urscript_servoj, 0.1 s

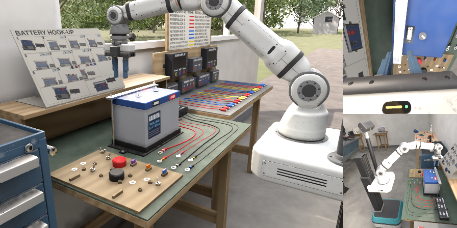R joints -11 44 58 0 77 91, 724 132 292, 1 0 -100, -98 -17 -1, 31. Torso joints 467. Base. Camera -48 1008 487, 50 -82 -30, -85 -52 1
servoj([-0.1962, 0.7709, 1.0151, -0.0006, 1.3492, 1.5917])
rq_move(182)
set_torso([0.467])
set_base([0.000, 0.000, 0.0000])

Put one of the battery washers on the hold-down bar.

servoj([-0.2886, 0.8147, 0.9485, 0.0041, 1.3751, 1.5563])
set_base([0.000, 0.000, -0.0002])
